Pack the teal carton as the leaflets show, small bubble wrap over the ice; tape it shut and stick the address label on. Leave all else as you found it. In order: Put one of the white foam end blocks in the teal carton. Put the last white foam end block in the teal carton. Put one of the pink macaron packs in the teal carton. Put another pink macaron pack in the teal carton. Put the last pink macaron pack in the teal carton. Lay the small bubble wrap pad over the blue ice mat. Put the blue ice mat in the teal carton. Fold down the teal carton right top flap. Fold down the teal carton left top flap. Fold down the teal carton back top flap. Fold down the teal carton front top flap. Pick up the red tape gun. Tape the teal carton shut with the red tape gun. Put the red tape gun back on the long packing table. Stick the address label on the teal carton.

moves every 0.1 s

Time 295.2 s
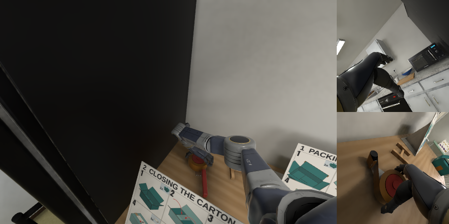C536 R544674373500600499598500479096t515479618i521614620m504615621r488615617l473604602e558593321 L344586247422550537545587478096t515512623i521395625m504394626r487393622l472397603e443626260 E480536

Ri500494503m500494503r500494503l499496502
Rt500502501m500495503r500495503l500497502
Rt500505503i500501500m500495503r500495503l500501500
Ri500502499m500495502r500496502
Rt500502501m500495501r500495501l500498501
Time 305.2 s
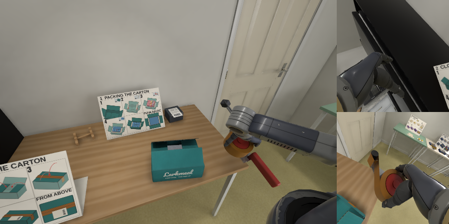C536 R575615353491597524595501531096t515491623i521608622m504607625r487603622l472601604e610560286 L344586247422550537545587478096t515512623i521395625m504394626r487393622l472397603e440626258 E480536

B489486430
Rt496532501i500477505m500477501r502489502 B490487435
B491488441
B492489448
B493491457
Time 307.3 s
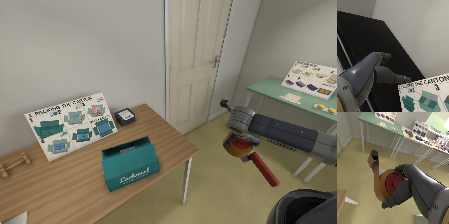C536 R575615353492597524595500531096t515489623i521607622m504607625r487603622l472601604e613560283 L344586247422550537545587478087t562479620i524376615m504379623r487385619l471396602e442626260 E480536

Lt518412455i504477481m500467483r496469480l490484487
Lt485432461i502488489m501480486r497480486l491485486
Li501494494m501490491r498490492l494489489
Lt487488494i500497497m500494493r499494494l497495494
Lt493496498r499494495l498497496
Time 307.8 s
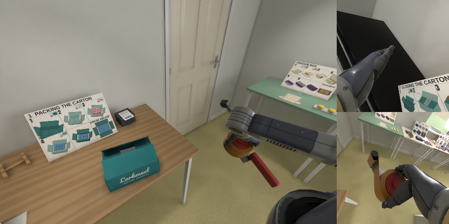C536 R575615353492597524595500531096t515490623i521607622m504607625r487602622l472601604e613560283 L344586247422550537545587478029t559398575i526359601m504348603r483358600l461379588e442626260 E480536

R498498499500498500500 L501502503500501499500i500500499m500498498l499498497
R495499502500494499500 L503507513499504498500
R492499506501490498500 L506513525499508497500
R488500509501486498500 L510519535498512495500i501495494
R486500510501484497500 L512521542498513494500e519499501
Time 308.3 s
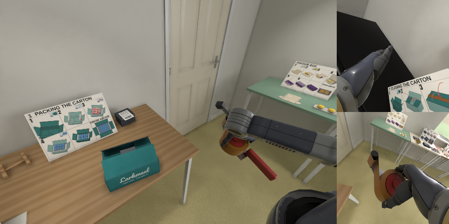C536 R571616356490597523590498544096t515490623i521607622m504606625r487602622l472601604e613561284 L347591258429554544546584471027t556396574i526361603m504347602r482355598l460377585e448626259 E480536

R485500511501483497500e498497503 L514522544497514493500e520498503
R485500512501482497500e499496503 L516522545497514494500e519498500
R485500511501482496500e499497502 L518522544496514494500i500501500e519498498
R485500510502482496500e499499503 L520522543496514494500e517499497
R485499510502482496500e499499503 L521521543496513495500e516499497
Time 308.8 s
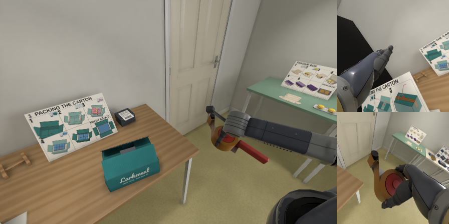C536 R563617363489597521567492574096t515489623i521607622m504607625r487602622l472601604e612560285 L359605286450566557545575452027t556396574i526362603m504347602r482355598l460377585e459625258 E480536

R485499510503483495500e498499503 L522521542496513496500i501495494e515499497
R486499510503483494500e498498504 L524521541495513496500e513498497
R486499509503483494500e498498504 L526521540495513496500e512498497
R486499509504483494500e498498504 L528521540495513496500i500497496e511499497
R485499508504484493500e497498505 L529521539494513496500i500501500e509499497
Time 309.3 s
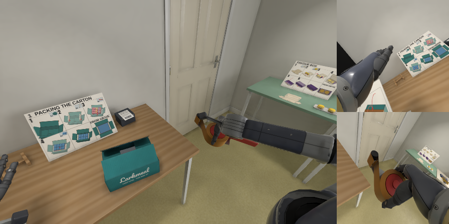C536 R555618369492597524539481590096t515490623i521607622m504606625r487602622l472601604e612559286 L374617309470574559537567435028t556396574i527359600m504347602r482355598l460377585e466624256 E480536

R485498508505484493500e497498506 L531521537494514497500e508498498
R486498508505484493500e497498505 L532522536494514498500i500497496e508498498
R486499507505484492500e497498505 L533522535494513498500e508498498
R486499507505484492500e496498506 L535521534494513498500e507498499
R486498507506485492500e496499506 L536521532493513498500e506498500
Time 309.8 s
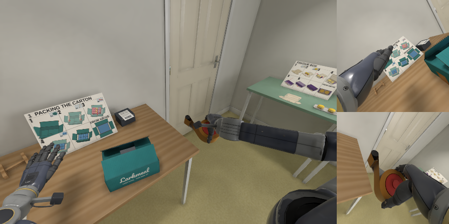C536 R548618375498595531506470595096t516490623i521607622m504606625r487602622l472601604e610558289 L393630329487582555520557420028t556396574i526360601m504347602r482355598l460377585e471624255 E480536

R486498506506485491500e496500506 L537521531493513499500e505498501
R486499505506485491500e496500506 L538521530494513499500e505497501
R486499505507486491500t497533501i499479504m500479501r502492501e496500506 L539521528494513500500e504497502
R486499505507486491500e496502506 L538521526493513500500e503496503
R486498505507486491500e496503506 L534518522494511500500e502496504
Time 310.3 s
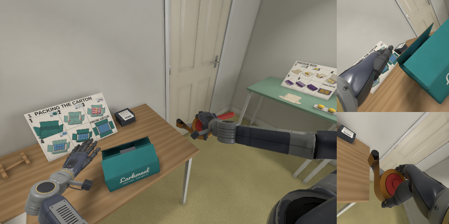C536 R541619379504591542475461588096t517491623i521608622m504607625r487603622l472601604e608558292 L415642345500589545500545411028t556396574i526360601m504347602r482355598l460377585e473622255 E480536

R486498504507486491500e497503506 L525513515496508500500e501497504
R486499503508486491500e497504506 L515507508498505500500e501498503
R487499503509487490500e496505506 L506503502
R487499503509487490500t495532501i500478505m500477501 L501500499500501500500
R486498503509487490500
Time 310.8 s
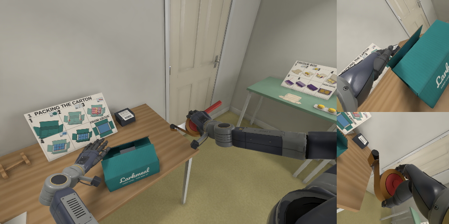C536 R534619383507582556446456572096t516491623i521608622m504607626r488603622l472601604e607560295 L421645348503591542494542409028t556396574i526360601m504347602r482355598l460377585e474621256 E480536

R486498503509487490500
R486499502509488490500
R487500502509488491500
R487499502510488491500
R487499501510488490500
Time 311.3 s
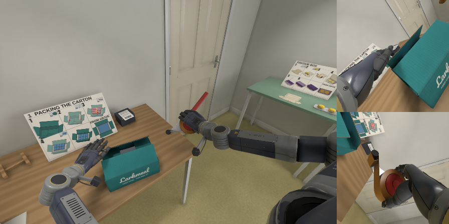C536 R527619386507570571424458549096t516491623i521608622m504607626r488602622l472601604e606566296 L421645348503591542494542409028t556396574i526360601m504347602r482355598l460377585e474621256 E480536

R486499500510488490500t495533501i500478505m500478501
R486500500511488490500
R486500500511488491500
R487499500511489491500
R487499499512489491500
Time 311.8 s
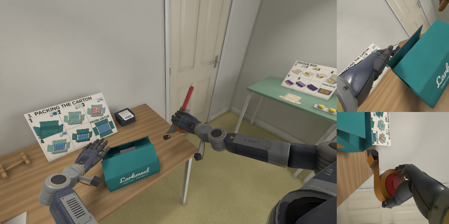C536 R520619387502556583410465525096t516491623i522608622m505607626r488603622l472601604e605575296 L421645348503591542494542409028t556396574i526360601m504347602r482355598l460377585e474621256 E480536

R486500499512489491500
R486500499512489492500
R485500498512489492500
R486500498512489491500
R486500497512489492500
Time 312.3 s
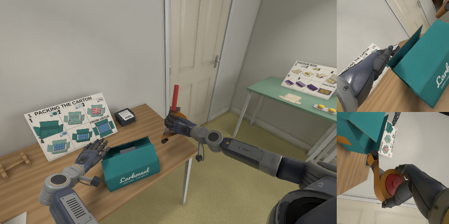C536 R512620388490535593402480496096t516491623i522608622m505607626r488603622l472601604e602590293 L421645348503591542494542409028t556396574i526360601m504347602r482355598l460377585e474621256 E480536

R486500497513489492500
R487500496513490492500e478548483
R486500496513490493500e474545484
R487502496513490493500e474536488
R486501495514489494500e476528492
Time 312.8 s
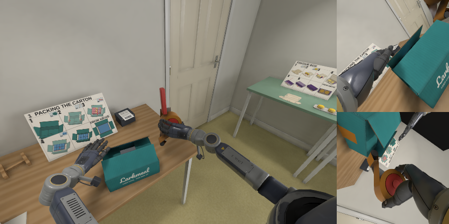C536 R504621387474514596403498474096t515490623i522608622m505607626r488603622l472601604e591613286 L421645348503591542494542410028t556396574i526360601m504347602r482355598l460377585e474621256 E480536

R486501495514490494500
R487500496514491494500 L500499499
R489499496512492494500
R491499496508493496500
R494499497505496498500
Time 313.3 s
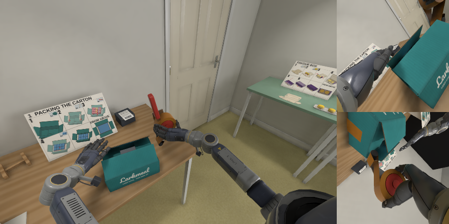C536 R498621386461499592409513461096t515491623i522608622m505607626r488603622l472601604e583620284 L421645348503591542494542409028t556396574i526359601m504347602r482355598l460377585e474621256 E480536

Rt497533501
hold
hold
hold
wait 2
L499499498
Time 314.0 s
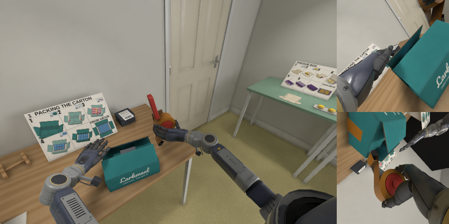C536 R498621386460498592409514461096t516491623i522608622m505607626r488603622l472601604e582620284 L421645348503591542494542409028t556396574i526359601m504347602r482355598l460377585e474621256 E480536

R499497498 Li500501500
Li500497496
R499498499 L499500498
hold
R499499498 L499501498
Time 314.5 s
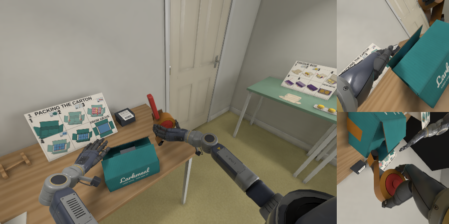C536 R497621386460498592409514461096t516491623i522608622m505607626r488603622l472601604e582620285 L421645348503591542494542409028t556396574i526360601m504347602r482355598l460377585e474621256 E480536

R498507497501499499500 L500509498
R498517497 L502520497
R497524498501500500500 L504530494i500501500
R496525498501500500500t497533501m499478501r501490502 L505534490i501497496e499510483
R495525496501500499500 L505534487e500510481
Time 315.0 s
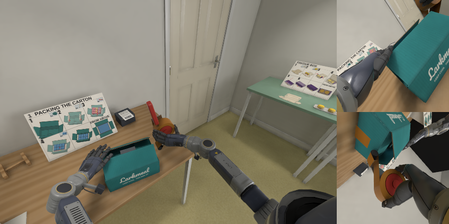C536 R496631385459497591410516460096t516491623i522608622m505607626r488603622l472601604e578624282 L422657346503590543494543410028t555396574i526359601m504347602r482355598l460377585e473625250 E480536

R494524496501500499500 L506534484t499500501e499510479
R492522495501500500500 L505532486i500498497e498509482
R491518495t496533501r502491502 L504530490t501500500e497507488
R494510496 L503525493t501500500i501503503e497505492
R498502498 L502521494i501504503e497503495
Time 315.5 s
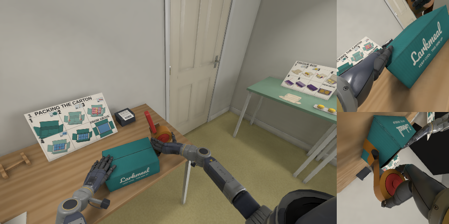C536 R493641384459496591410517460096t517492623i522608622m505607626r488602623l472601604e572628280 L425670342503590543495543410031t556396574i526355595m504345601r482354597l460377585e472630241 E480536

L501514495t501500500i501504503r500504503
L501511495i502502500m500502503r501504503
Ri499477505r501492501 Li502504503m500503503r501502501
L500510496t501501502i503503500
Li502501499m500504505r500502503
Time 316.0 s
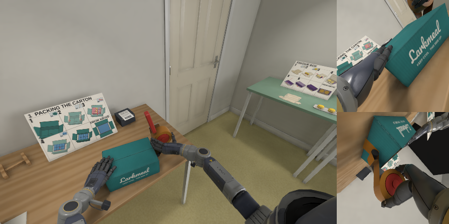C536 R493642384459496591410517460096t517492623i522608622m505607626r488602623l472601604e571628280 L425672342504590544495544410030t555395573i527355594m504344599r482353594l460377585e472630241 E480536

Lt501502502i501504502r500503504
R498498498 Li501502501m501505506r501504505
R494498497 Li500502502m501506507r501503503
R492498496 Lt502502503i500501503r500503504
R491498495 Lt501502503
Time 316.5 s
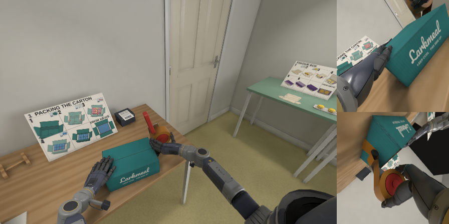C536 R491642384460496591410517461096t516491623i522608622m505607626r489603623l472601604e571628280 L425672342504590544495544410030t554395574i528356593m504344599r482353594l460377585e471630242 E480536

R491498494t495533501 Lt503503503i499502504r500505506
R490499495 Lm501506507
R490499495 Lr501505506
Lt504503502i499503504m501506507
Rt502533502 Lr501505506
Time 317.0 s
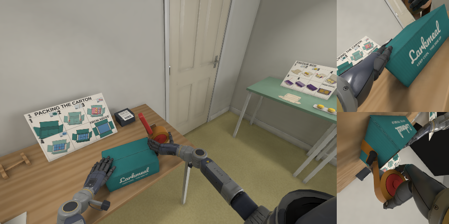C536 R489641383461496592409518462096t510489622i523607623m506607626r489603622l472601604e570629280 L424672342504590544496544411030t553396575i528356595m504345600r482354596l460377585e471630241 E480536

Li499503504m501506506
Rt504534502i497479504m497478501r500491502 Li499503504m501507507r501505506
R494497496 Lt503502502i498503504
R494492495 Li498503504m501507507
R494487495t505534502m497479501 Lt504502501i498503504r501504505
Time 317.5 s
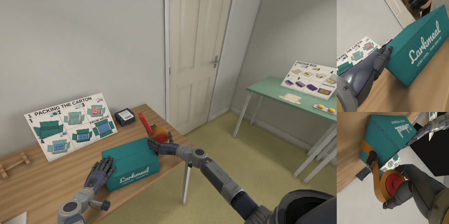C536 R489641383461496592409519462096t512489622i523606623m506606626r489603623l472601604e571628280 L424672342504589545496545411030t554396575i527356596m504346601r482354597l460377585e471630241 E480536

R495484496 Lt506503501i499503504r501504504
R495484496 Lm502507507
R494483496t505535502i496479504 Lt506503501m502508508r502505505
R494482495 Lt506503501r502505505
R495483495 Li499503503
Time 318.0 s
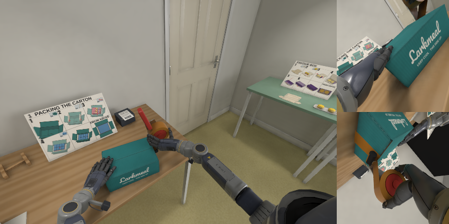C536 R489633383460496592410520462096t513490623i523606623m506607626r489603623l472601604e575625283 L424672342503589545495545411030t555396574i527356597m504347601r482355597l460377585e471630241 E480536

R495483496t506534502 Lm501508509r501505505
R494484496499499503500 Lr501505506
R493485495499499502500 Li499503504
R493489495499499500500 Lm501508508
R492491495500499500500
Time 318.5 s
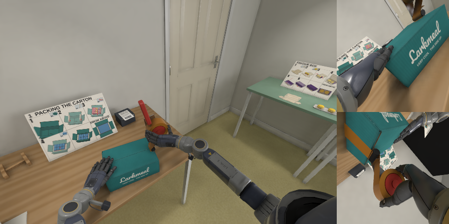C536 R487625382459497591410520460096t523490623i519608622m504607626r488601623l472601604e579621286 L425672342503589545495545411030t557396574i527356597m504346602r482355597l460377585e471630241 E480536

R493493497501500500500i500476505r501494501 Lt503502501i499502502r501505505
R493495496501500499500t494533501i501476505m500480500
Lr501505505
Rt492533501i501476505r502495501 Lt503502502i499503504
Lt502502502
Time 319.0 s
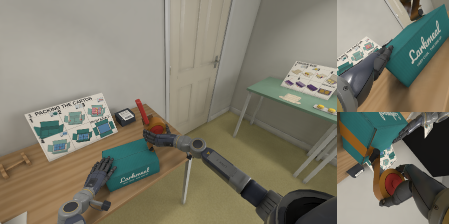C536 R485624381459496591411521461096t523492623i520608622m504607626r488602623l472601604e580620288 L425672342503589545495545411030t557396574i527356596m504346602r482355597l460377585e471630241 E480536

Rt490533501i501476505m500479501 Li499502503
Li499503503
hold
R498500500t492533501m500479501 Lt502501501i499504504
Li499502502m502508508r502505505
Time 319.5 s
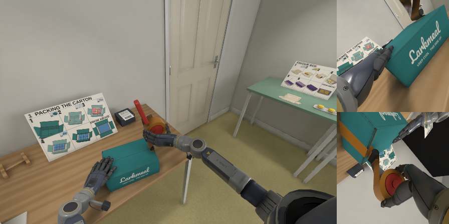C536 R485624381459496591411521461096t518490623i521608622m505607626r488603623l472601604e580620288 L425672342503589545495546411030t557397575i526357597m504347602r482355598l460377585e471630241 E480536

Lt501501501
Lt502501501i500502502
Rt493534501i500476505 Lt501501501i500502501r502505505
Lt501501501i500502501m502507508
R497503499502500499500 Lt502502501i500502501r502505506
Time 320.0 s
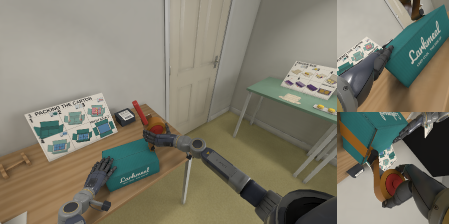C536 R485624381459496591411521461096t515491623i522608622m506607626r489603623l472601604e580620288 L425672342503589546495546411030t557397574i526357597m504347602r482356598l460377585e471630241 E480536

R494507497504499499500 Lt502501501i501501500
R491508495504499498500 Lt501501501i501500499m502507507
R489505494503499497500 Lt500501501i500500498r501505505
R485505493502499496500 Lt500500501i500499497
R482506492502500495500 Li500498496r501505505
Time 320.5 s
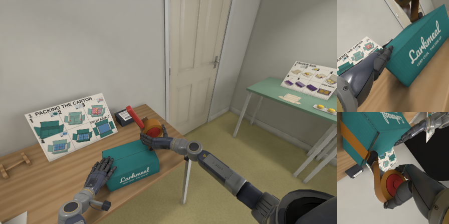C536 R480626380457492590412527461096t509491622i522607622m505607626r488604623l472601604e577622288 L425672342503589545495545411030t555396574i527356597m505347602r483355598l460377585e471630242 E480536

R478506490502500494500t502533502i500478505m499479501r501491501 Li500499496
R476505489502500493500 Li501497494
R474505488502499494500t506534502i499479504m499479501r501491502 Li501498496
R474504487502499494500 Li500501502
R475504487502499494500t507534502i498478504r501490502e495430557
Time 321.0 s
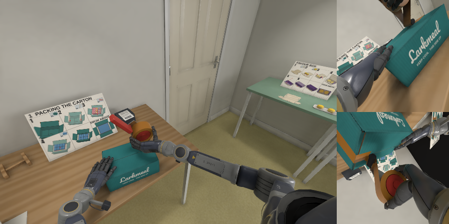C536 R468626374457492590416538463096t508491622i522606623m503607626r487604623l472601604e580604306 L425672342503589545495545411031t556396574i527354592m504346601r483355597l460377585e471630242 E480536

R477503489502500494500t507533502e480441545 Lt500501502i499503505
R476503488501500494500 Lr501506506
R476503487501500494500t507533502i497479504 Lm501509509
R478503488501500494500 Lt501501501i500501501
R480503490501500495500 Lr501506506
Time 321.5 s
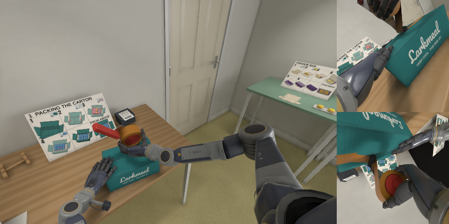C536 R457626369456492590420548465096t513490623i522606623m503607626r486603623l472601604e567580323 L425672342503589545495545411030t556396574i526356596m504346602r482355597l460377585e471630242 E480536

R487503493500500497500 Li500502501m502509508r501506507
hold
Lt500501502
Li501500501m502510510
hold
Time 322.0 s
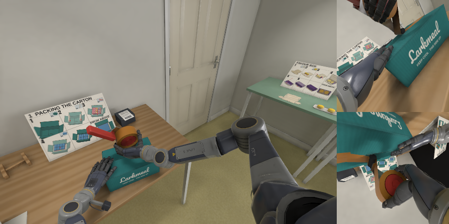C536 R453626367456492589422552466096t514490623i521606623m502607626r486603623l472601604e562577325 L425672342503589545495545411030t556396575i526356596m504347602r482355598l460377585e471630241 E480536

R500501499497501500500 Lt501501501i501501502m503510510r502506506
R501499499495501500500 Li500502502
R501498500495501500500
R502497500495502500500 Li500502502m502510510
R502496500495502500500
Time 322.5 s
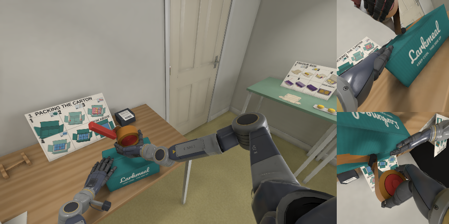C536 R454626367458498591421550464096t517491623i521607623m502606626r486602623l472601604e562573326 L425672342503589545495545411030t557396574i527356596m504347602r482355598l460377585e471630241 E480536

R502495500495502500500
R501494501495502499500 Lt500501501i499502502m502509510
R501494501496502499500t497533501i498476504m503479500r503492501
R501493501496502500500 Lt500501501
R502494500496502500500t494532501m502479501 Li499502503r501505506
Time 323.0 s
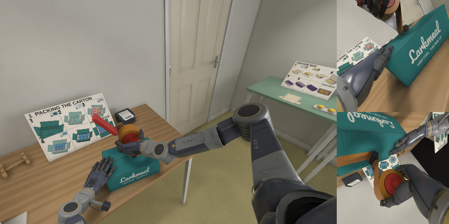C536 R456624367461506592420548463096t521492623i521607622m504606626r487602623l472601604e562565326 L425672342503589545495546411030t555396574i527357596m505347602r483355598l460377585e472630241 E480536

R507495502497501501500 Lt499501501m501508509
R513497506497500503500t493533501i499477505 Lm501508508
R517499509498500504500 Lm501508508r500504504
R518499509499500504500t492533501m502479501r503492501 Lt502501501
R518500508498500504500 Li498502502
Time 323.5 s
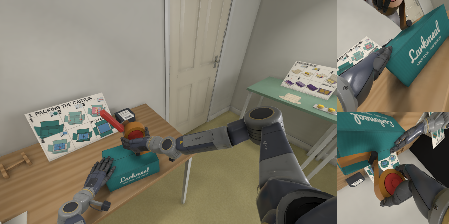C536 R463623371461509592418542461096t519492624i521608622m504608626r488603623l472601604e571569324 L425672342503589545495545411030t553396574i527356597m505347602r483355598l460377585e471630241 E480536

R517499508498500504500 Lm500508508r500505505
R516499508499500504500t494533501
R515500507499500504500
R510500504
hold
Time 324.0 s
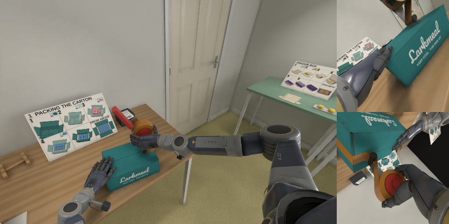C536 R471623375461510592416536460096t516491623i522607622m505607626r488603622l472601604e581578317 L425672342503589545495545411029t553396574i526356596m504347602r482355597l460377585e471630241 E480536

hold
hold
Lt502501501
R500500499 Li499503503
R501503500499500499500
